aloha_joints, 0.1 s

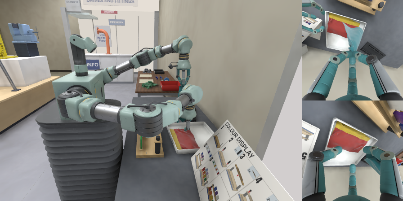R joints 92 34 -86 82 -101 88 111, 590 -117 189, 7 43 -90, 1 90 43, 60, tips 0 -38 147, 33 19 146, -33 19 146. L joints 116 3 -95 38 -121 131 124, 620 67 376, 7 0 -100, -71 70 -5, 0, tips 0 7 148, 6 -5 149, -7 -5 149. Torso joints 340. Base. Camera 331 -830 617, 9 93 -37, 100 -9 1
[2.023, 0.048, -1.666, 0.663, -2.106, 2.294, 2.165, 0.00, 0.000, 0.007, 0.148, 0.006, -0.005, 0.149, -0.007, -0.005, 0.149, 1.608, 0.601, -1.497, 1.424, -1.760, 1.542, 1.941, 0.42, 0.000, -0.038, 0.147, 0.033, 0.019, 0.146, -0.033, 0.019, 0.146, 0.340, 0.000, 0.000, 0.000]

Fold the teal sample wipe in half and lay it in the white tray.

[2.023, 0.048, -1.666, 0.663, -2.106, 2.294, 2.165, 0.05, 0.000, -0.008, 0.140, -0.013, 0.007, 0.136, 0.010, 0.006, 0.137, 1.563, 0.611, -1.459, 1.533, -1.800, 1.458, 2.156, 0.42, 0.000, -0.038, 0.147, 0.033, 0.019, 0.146, -0.033, 0.019, 0.146, 0.340, 0.000, 0.000, 0.000]
